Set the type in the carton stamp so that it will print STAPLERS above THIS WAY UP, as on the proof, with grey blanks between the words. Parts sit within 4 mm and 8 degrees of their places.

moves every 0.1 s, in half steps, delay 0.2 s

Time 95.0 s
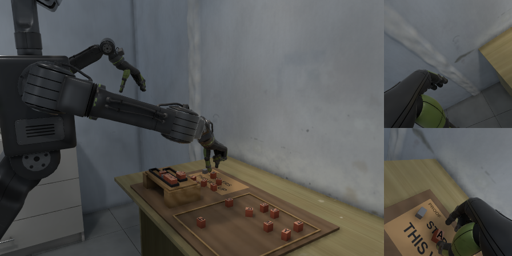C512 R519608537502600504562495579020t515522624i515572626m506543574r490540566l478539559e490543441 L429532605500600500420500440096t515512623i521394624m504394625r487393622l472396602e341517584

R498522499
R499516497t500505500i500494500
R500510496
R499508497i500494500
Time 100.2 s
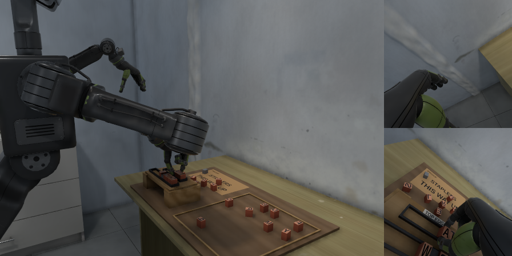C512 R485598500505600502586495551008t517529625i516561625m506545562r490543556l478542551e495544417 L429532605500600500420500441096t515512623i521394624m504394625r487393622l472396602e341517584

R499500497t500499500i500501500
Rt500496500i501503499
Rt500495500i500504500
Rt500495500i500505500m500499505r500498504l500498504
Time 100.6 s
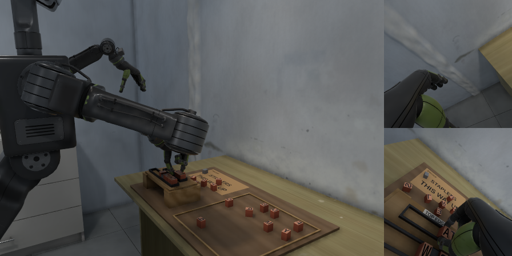C512 R485598500505600502586495551010t516528624i516563625m506545562r490543556l478542551e495544417 L429532605500600500420500441096t515512623i521394624m504394625r487393622l472396602e341517584

Rt499498500i499504500m500499506r500499503l500499503
Rm500500506r500498507l501498506
Rm500500506r500499504l501500503
R499496497t499500500m500500506l500500503
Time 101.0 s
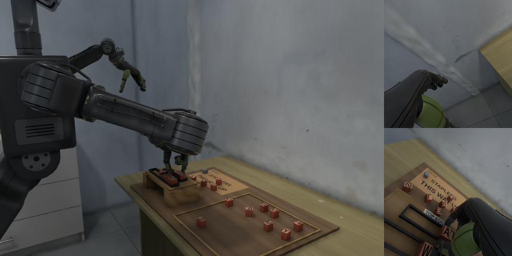C512 R485599500505600502586495551017t516524624i516568625m506544566r490542558l478540554e495544417 L429532605500600500420500441096t515512623i521394624m504394625r487393622l472396602e341517584

R499492497m500499504r500500502l500500502
R499486497m500500502r500500502
R499480497r500500502
R499476497r500500502l501500501e506484502
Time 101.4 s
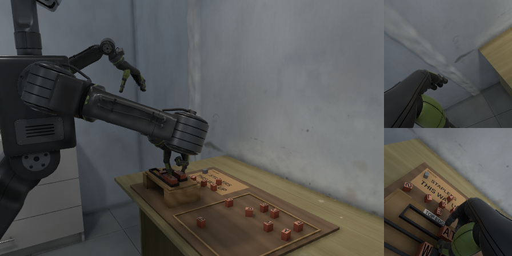C512 R485598500505600502586495551017t515524624i515569625m507543573r490541563l478540557e495544417 L429532605500600500420500441096t515512623i521394624m504394625r487393622l472396602e341517584

R501478496t500498500i500502500e506484502
R509482493500504500500e506486496
R517486483502508501500l500499501
R534490472502514501500
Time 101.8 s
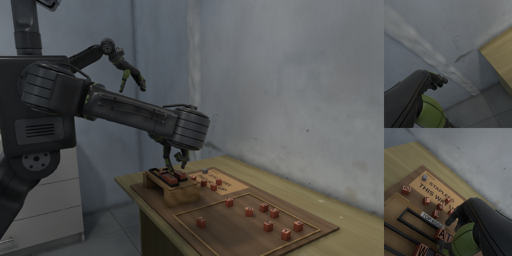C512 R485594500505600502586495551017t515524624i515570625m507543574r490540565l479540559e496541417 L429532605500600500420500440096t515512623i521394624m504394625r487393622l472396602e341517584

R551496460500520500500
R570502445500526500500
R582508435500532500500
R590516431502536501500e496492443
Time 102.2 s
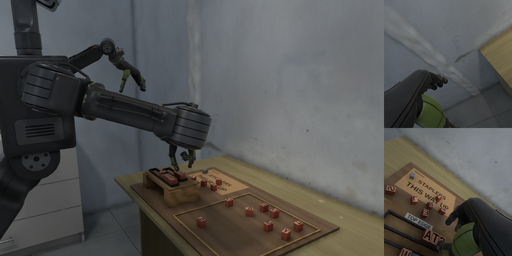C512 R494592493505600502592495540020t515522624i515571625m507543574r490540566l479539560e497540408 L429532605500600500420500441096t515512623i521394624m504394625r487393622l472396602e341517584

R592522430502536501500e494492447
R590524431500534500500e493496457
R590528431500534500500e492500465
R591530429500536500500e492502469
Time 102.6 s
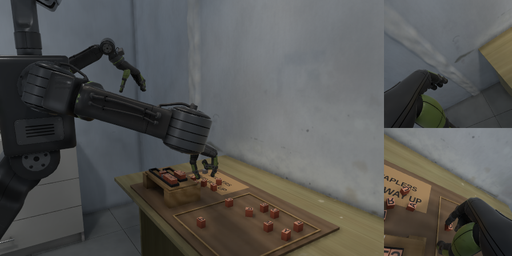C512 R512596480505600501598495517020t515522624i515571625m507543574r490540566l479539560e496538399 L429532605500600500420500441096t515512623i521394624m504394625r487393622l472396602e341517584

R588530430502534501500e493504478
R575526443503528499500e496502488
R560524454501524498500e497506497
R540522468500516500500
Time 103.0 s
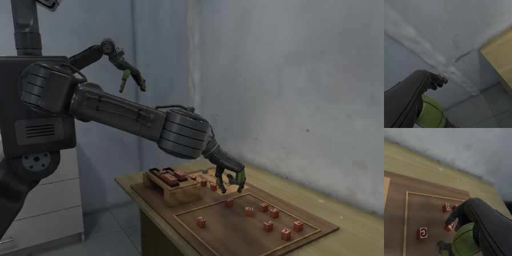C512 R533603463504600500599496489020t515522624i515571625m507543574r490540566l479539560e494539391 L429532605500600500420500440096t515512623i521394624m504394625r487393622l472396602e341517584

R522516481500510500500
R510508491
hold
hold
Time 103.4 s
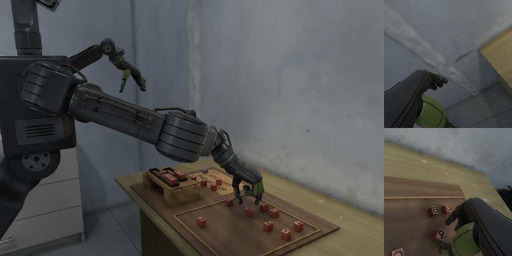C512 R541608457504600499598496478020t515522624i515571625m507543574r490540566l479539560e493540391 L429532605500600500420500441096t515512623i521394624m504394625r487393622l472396602e341517584

hold
hold
R498512499
R498522499501498498500
R498524499
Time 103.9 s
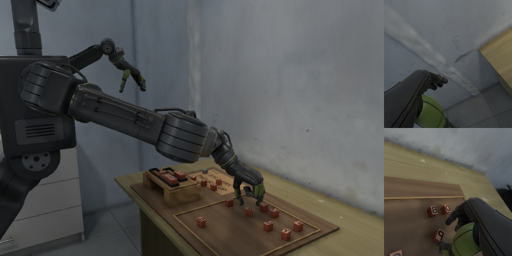C512 R541608457505600499597495478020t515522624i515571625m507543574r490540566l479539560e493540391 L429532605500600500420500441096t515512623i521394624m504394625r487393622l472396602e341517584

R498518499t500506500i500496500
R499512497
R499506497
R498502499t500505500i500496500
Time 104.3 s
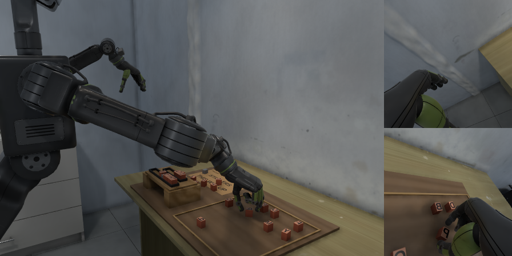C512 R541614457505600499598495479014t515526624i515568625m507543574r490540566l479539560e493543392 L429532605500600500420500441096t515512623i521394624m504394625r487393622l472396602e341517584

Rt500504500
Rt500504500i500496500
R501498498t500500499i499500500
Rt500504499i500496499l500500499
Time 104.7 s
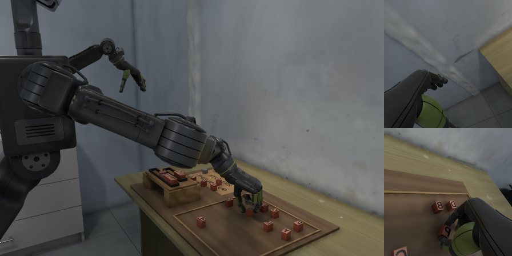C512 R541614457505600499598495479009t515530625i515566625m507543574r490540566l479539560e493543392 L429532605500600500420500441096t515512623i521394624m504394625r487393622l472396602e341517584

Rt501508498i501492498m500500497r500500497l501500497
R499496497t501510498i502491498
R499484497i501491498m500500497r500500497l501501497
R498470499m500500497r500500497l501501497
